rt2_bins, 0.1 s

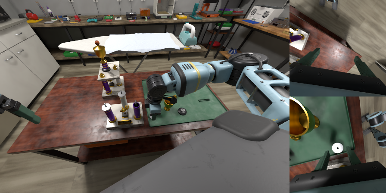R 437 -196 48, 0 -1 -100, -93 37 -1, 53. L 477 265 246, 0 0 -100, 0 100 0, 110. Base. Head -26 49. Camera 207 -34 514, 59 -29 -76, -44 -90 0

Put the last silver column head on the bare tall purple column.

0 128 127 122 128 128 128 132 128 128 128 128 128 128 0 128 128 128 128 128
